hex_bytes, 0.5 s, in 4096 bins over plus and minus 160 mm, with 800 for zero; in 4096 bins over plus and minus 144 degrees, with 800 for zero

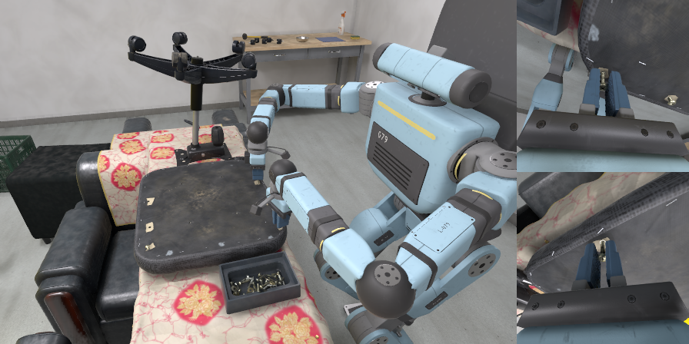R -4 648 1001, 0 100 0, -3 0 -100, 12. L 66 653 753, 0 100 -1, -51 1 86, 12. Camera 753, 0 54 84, 100 0 0

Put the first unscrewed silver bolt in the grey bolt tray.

7FF7F97EF7FF8024BCFFA8068017F28058004B7FFF
